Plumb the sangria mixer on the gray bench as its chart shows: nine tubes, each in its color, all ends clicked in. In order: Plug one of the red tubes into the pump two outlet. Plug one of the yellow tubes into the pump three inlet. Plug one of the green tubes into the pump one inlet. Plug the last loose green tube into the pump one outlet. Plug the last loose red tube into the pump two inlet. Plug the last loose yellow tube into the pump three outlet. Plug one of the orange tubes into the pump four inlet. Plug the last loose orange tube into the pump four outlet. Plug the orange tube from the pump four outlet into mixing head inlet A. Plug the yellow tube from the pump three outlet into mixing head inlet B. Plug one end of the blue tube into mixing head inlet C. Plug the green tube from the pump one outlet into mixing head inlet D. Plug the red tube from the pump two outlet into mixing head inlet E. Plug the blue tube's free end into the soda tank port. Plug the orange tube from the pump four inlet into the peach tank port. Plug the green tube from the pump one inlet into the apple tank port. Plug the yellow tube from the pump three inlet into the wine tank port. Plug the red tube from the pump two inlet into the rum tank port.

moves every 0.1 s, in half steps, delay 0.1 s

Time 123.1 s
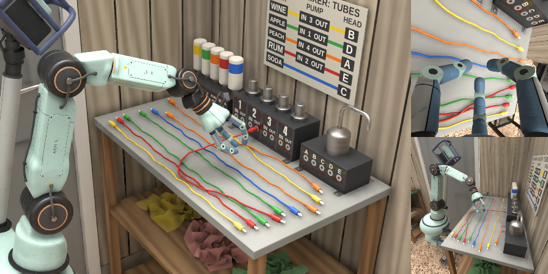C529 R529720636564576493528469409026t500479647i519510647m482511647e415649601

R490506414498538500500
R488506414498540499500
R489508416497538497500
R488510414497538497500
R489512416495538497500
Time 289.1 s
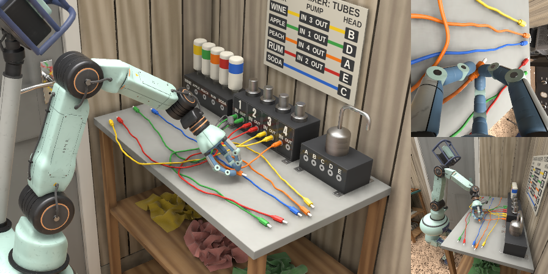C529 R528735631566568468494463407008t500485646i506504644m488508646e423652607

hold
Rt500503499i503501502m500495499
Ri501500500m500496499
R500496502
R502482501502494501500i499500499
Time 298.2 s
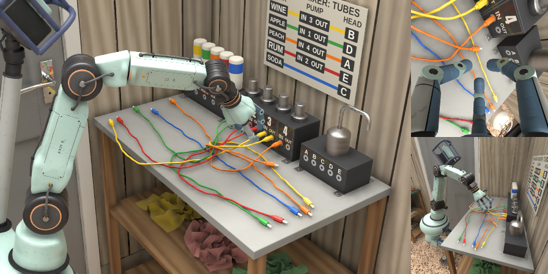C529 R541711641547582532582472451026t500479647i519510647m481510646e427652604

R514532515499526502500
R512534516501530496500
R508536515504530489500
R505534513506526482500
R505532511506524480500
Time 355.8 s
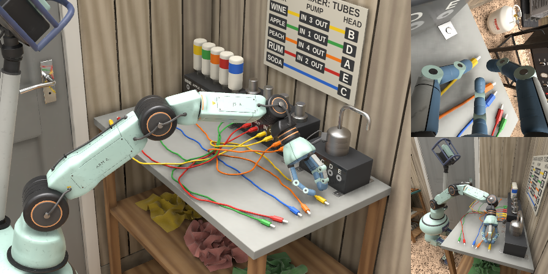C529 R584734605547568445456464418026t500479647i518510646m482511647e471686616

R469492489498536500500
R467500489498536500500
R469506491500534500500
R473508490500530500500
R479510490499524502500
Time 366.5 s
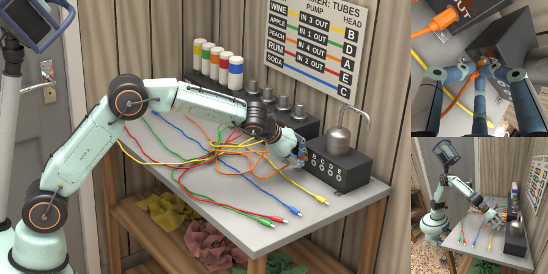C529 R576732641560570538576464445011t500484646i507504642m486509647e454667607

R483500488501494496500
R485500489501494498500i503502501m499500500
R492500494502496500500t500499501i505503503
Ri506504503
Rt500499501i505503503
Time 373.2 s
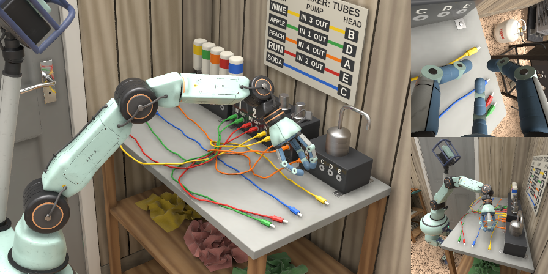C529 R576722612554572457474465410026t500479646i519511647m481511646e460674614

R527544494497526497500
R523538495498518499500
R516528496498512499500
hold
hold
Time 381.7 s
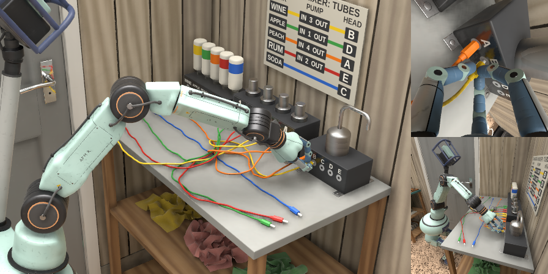C529 R581732634564567536575455452006t500485646i504502642m487507647e456668605

R504500499519500512500t500508497m512493494
R504502501510500508500
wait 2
R500500500t500506497i498499499m509494495
Rt500502499i499500500m503498499
R498500499t500499500i501500500m499500500
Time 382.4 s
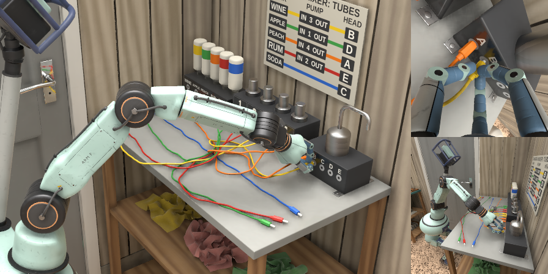C529 R581732634559568544578467447006t500485646i505502642m488508647e459670603

R493500497t500497500i503502500m497501500
R488500494498500499500t500497500
R484500491495500497500
R483500490t500500499
R486502491496500499500t500501500i505503502m499501500
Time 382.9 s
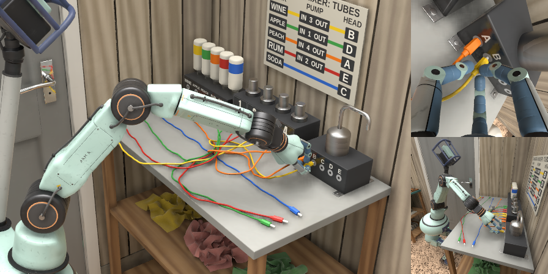C529 R579732632560568543577464448013t500482646i507504642m486509647e457668603

R490500494t500500501i506504503
Rt500499501i506504503m499500500
Ri505503503
hold
Rt500506500i498499501m505497500
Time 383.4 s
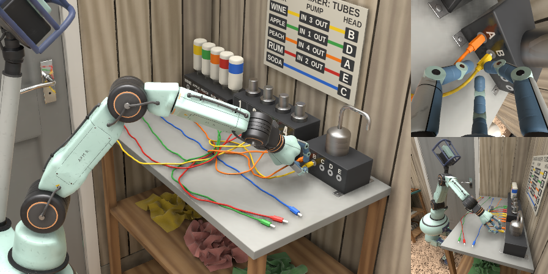C529 R577732631560568542577463448019t500482647i514508646m485509647e455666603

Rt500505500i496498500
Rt500506500i496497500m505497500
Rt500506500i496497500m505497500
Ri496497500m505497500
Rt500506500i495498500m505497500
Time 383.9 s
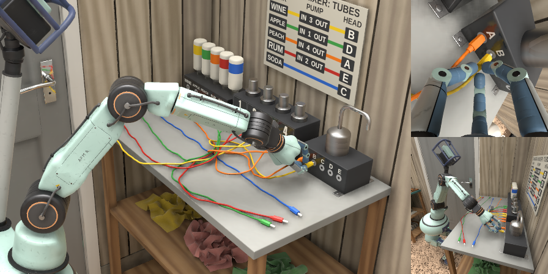C529 R577732631560568542577463448006t500490647i511506647m490506647e455666603

Rt500506500i495498500m506497500
Rt500506500i495497500m506496499
R500500500t500501499i495497499m507496498
Ri493496499m507496498
Rt500505498i496497498m505497497
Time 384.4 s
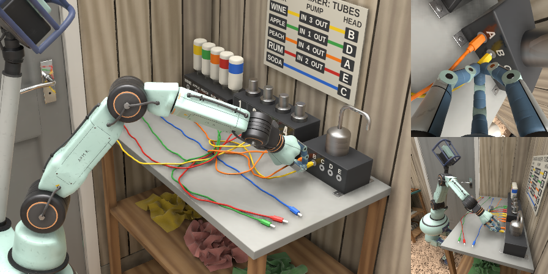C529 R577732631560568541577463448000t500493648i507504648m494504649e455666603

Rt500518491i481489486m520488485
Rt500528483i470483473m531482472
Rt500522487i475486480m526485479
Rt500517490i480488485m522487484
Rt500513493i486491490m516490489
Rt500508496i491494494m511493493
hold
Ri491494494m511493493
R502500500504500501500t500509495i489493493m512492492
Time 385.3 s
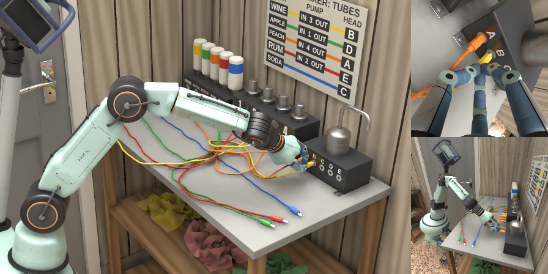C529 R577732631560568541577463448000t500494648i506504648m494504649e455666603

R504500499507500504500t500510495i488493493m513492492
R507500503508500506500t500511494i487492492m514491491
R510498506507500504500t500509496i490494494m511493493
R514498509i490493494m512493493
R520496514500500500500t500510495i489493493m513492492
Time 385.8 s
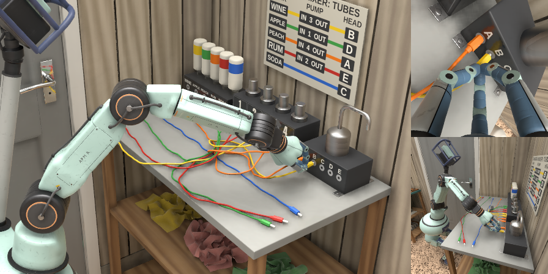C529 R577732631557568545579469446000t500494648i506504648m494504649e457668602

R518498516490500494500t500512494i488492492m515491491
R512500518482500486500
R513502520479500482500t500510495i492494495m514494493
R512504518482500486500
R511504512497500497500i492494495
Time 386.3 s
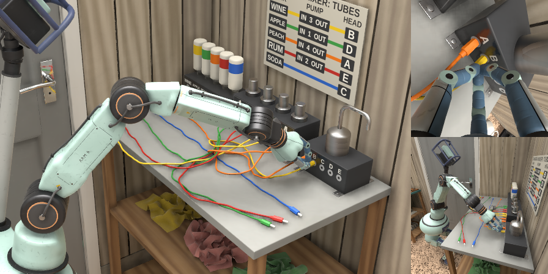C529 R580730633563568537576456451000t500494648i505504647m491503649e456668604

R512504507512500507500
R507502503516500509500
R498500499512500506500
R496500499
hold
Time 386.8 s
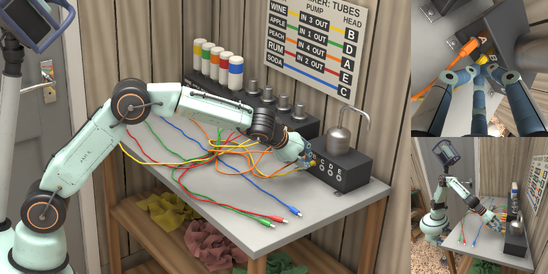C529 R579730633560569541577463448000t500495648i505505647m493504649e457668603

R500500502502500500500
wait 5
Rt500506497i495496497m509496495
Rt500505497
hold
R500500500
hold
hold
Rt500505497
Ri495496497
hold
Ri495497497m508496495
hold
Rt500504497m508497495
hold
hold
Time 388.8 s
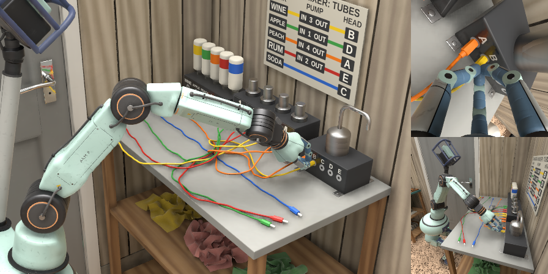C529 R579730633560568542577463448000t500494647i506505647m493504648e457668603

R498500499t500503498i496497497m507498496
R495498497t500499499i500499498m503500497
R493494496t500490500i507504500m495505499
R490492492t500484500i513508500m488508499
R485486489i513508500m488508500
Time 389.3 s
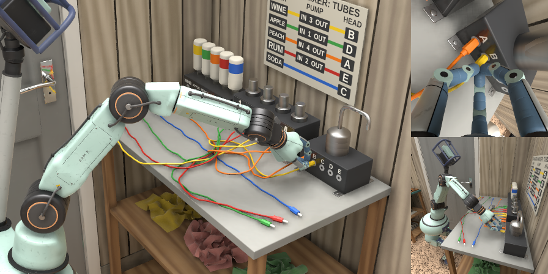C529 R578729632560568542577463448005t500489646i509506646m491506647e456667603

R480482486i509505500m491505500
R478480485500508500500m496502500
R475480481498518500500i501500500
R468476477499526502500i500499500
R465472471499530504500t500501500m500499500
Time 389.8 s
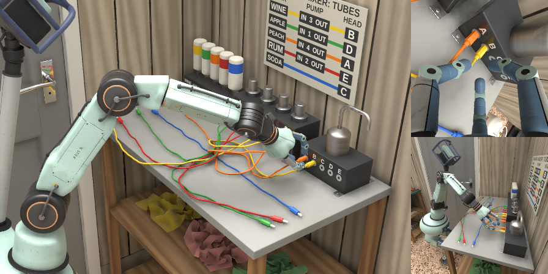C529 R572724628564568536572463441029t500477646i519512647m481512647e449662603

R464472467497532505500
R465474465497534507500
R467476464498534509500i499499500m501499500
R471476464498534509500
R473480463498534509500
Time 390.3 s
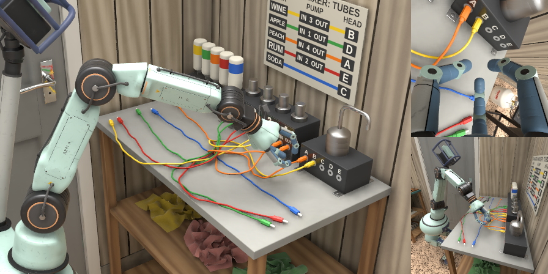C529 R563717618568572515553466422027t500478646i519511647m481511647e436655603

R474484461498534509500
R479486462497536507500
R481492463499538506500
R484496467499538504500
R486502468499538502500
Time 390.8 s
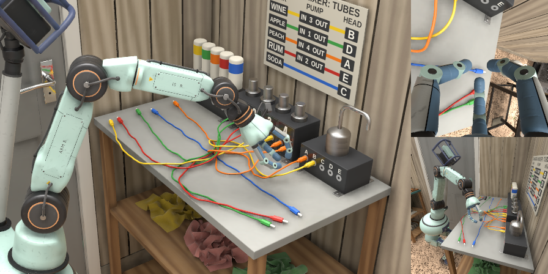C529 R557714608565576494530468410026t500478646i518511646m482511647e430653603

R491508471500538500500
R495512477500536498500
R497516480497536497500
R500522484497538495500
R505528487497538495500
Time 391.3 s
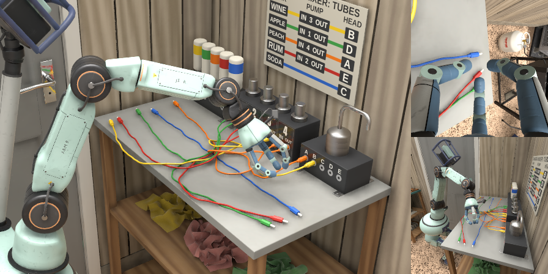C529 R554716600560575472498467406026t500478646i518511646m482511647e432654604

R509530488495536495500
R514536491494536493500
R519542494494536493500
R524546497495534495500
R528546498495530497500
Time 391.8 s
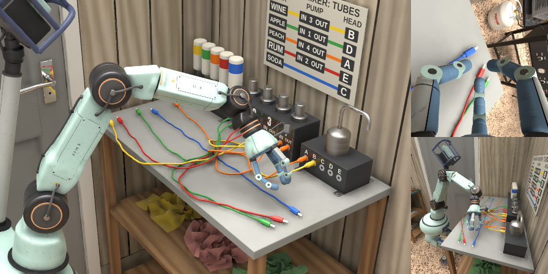C529 R558726596549570448461464415026t500478646i518511646m482510647e443660608

R529542500497522497500
R525534500498516499500
R513518501
R504506501
hold
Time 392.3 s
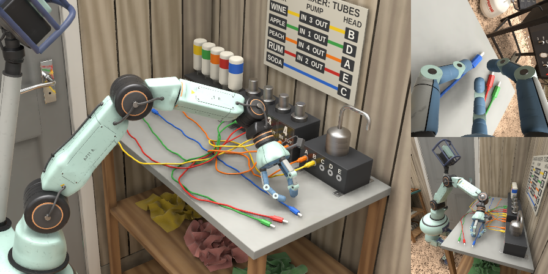C529 R563734596541568440448463423026t500478646i518511646m482511647e456670612

hold
R506506490
R512510481
R513514478
R510516483
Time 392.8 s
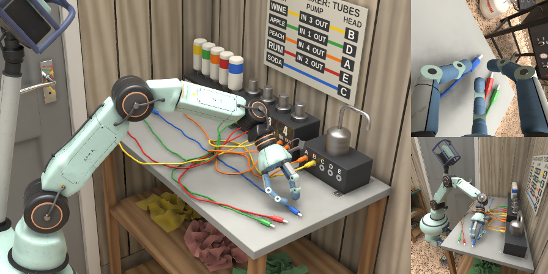C529 R565735593541568440448463423026t500478646i518511646m482511647e457670612

R506518490
R503520495
R501520498
R500516500
R500508500
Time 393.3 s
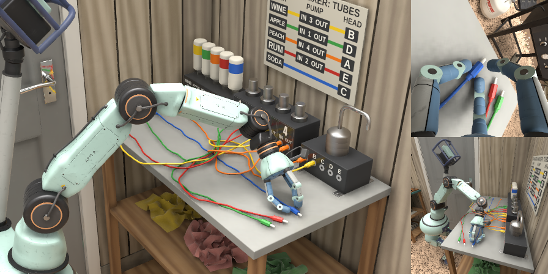C529 R566740591541568440448463423026t500478646i518511646m482511647e459672611

R500504500
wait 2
R500504500t500509501i496497500m505497500
R500506500
R500508500t500504500i496497500
Ri496498500m500499500
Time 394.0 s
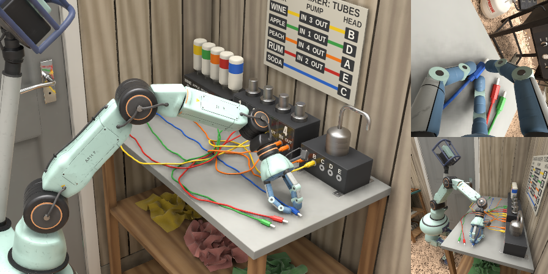C529 R566741592542568440448463423016t500487647i515509647m485509647e459672611

R500508498t500499500i496498500
Rt500502500i498499499m502497499
Rt500505499i495497497m506495497
R500508498t500508497i492495495m510492495
Ri492495495m511491494
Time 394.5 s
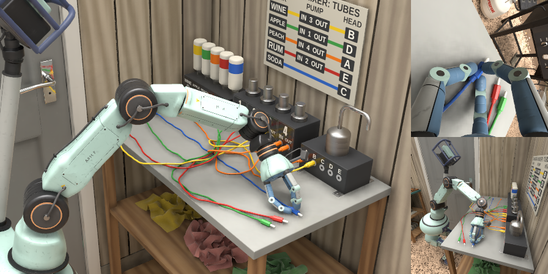C529 R566742592542568440448463423012t500488646i511506646m487510647e459672611

R500504498t500507497m511490494
R500494498m510490494
R500484498i495498498
R500470500t500506497i499500500m508491495
R500464500i502502502m506492496
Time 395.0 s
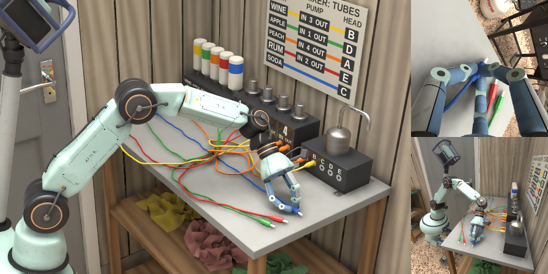C529 R566740591541568440448463423007t500488646i506503642m488510646e459672611

R500468500t500506497m506491496
R500478500
R500488500i500500499
Rt500504498i501501500m503493497
hold
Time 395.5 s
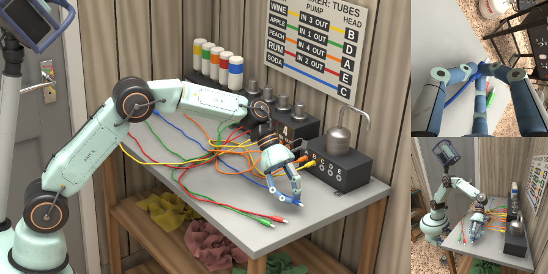C529 R566733592541568440448463423008t500488646i508505644m487509647e457670611

hold
Rt500504498
hold
R500496500500496500500
R500488500502488500500
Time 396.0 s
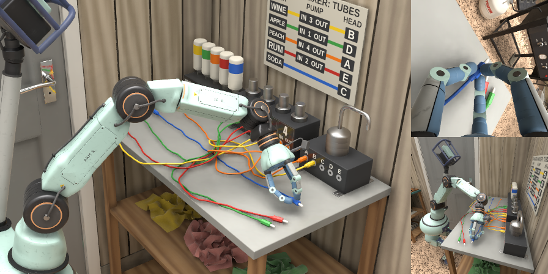C529 R566733592542568440448463423010t500487646i508505644m486509647e457670611

R500480500502480500500
R500476502502474500500
R501474506502468501500
R504474507505464503500m505495497
R505478511505464503500
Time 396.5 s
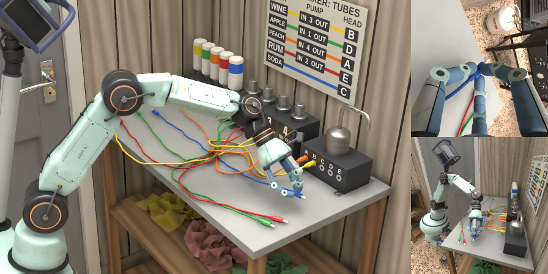C529 R567728593554569452468464412010t500487646i508505644m486508647e451664608

R506482515505464503500
R508486517505462505500
R511488520506462507500t500505498i499499500m506494497
R512494524506464507500t500506497i498498499m507494496
R512496526505464505500t500507497i497498499m508493496
